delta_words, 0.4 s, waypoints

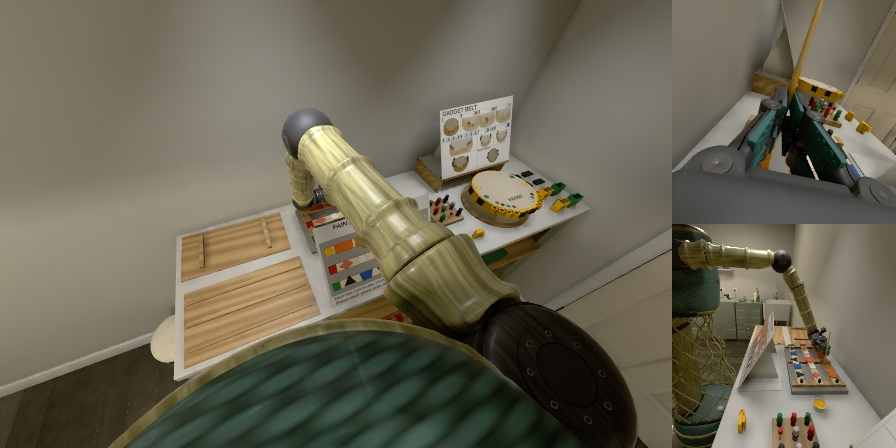R 76 698 811, 92 -3 38, 38 0 -92, 7. Base. Head -27 50. Camera 827, 0 76 65, 100 0 0

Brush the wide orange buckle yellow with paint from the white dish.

R left 11 down 1 away 26 tipaway 0 close 7 B500500500
